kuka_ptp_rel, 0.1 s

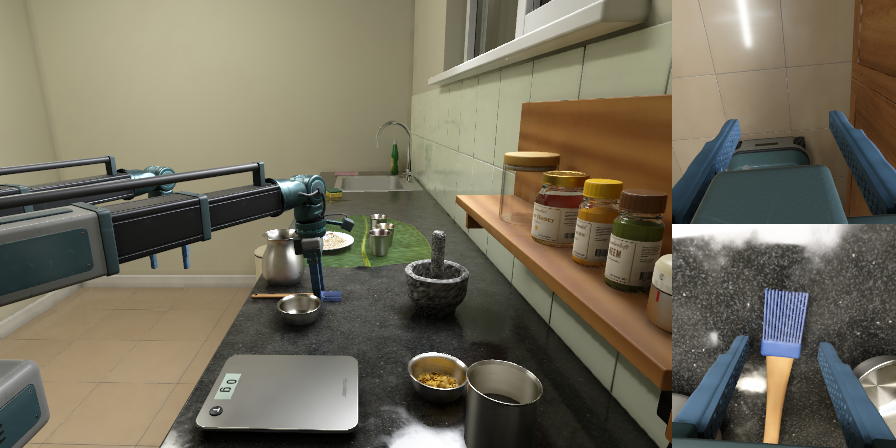R joints 35 130 148 -4 -87 -126, 607 -582 918, 0 -9 -100, -100 -1 0, 62. L joints -24 199 206 0 -90 24, 790 -152 917, 0 0 -100, 0 -100 0, 80. Torso joints 667. Camera -254 -670 1313, 96 5 -26, 5 -100 -2

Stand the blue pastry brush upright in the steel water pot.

SET_torso({t1 0.9})
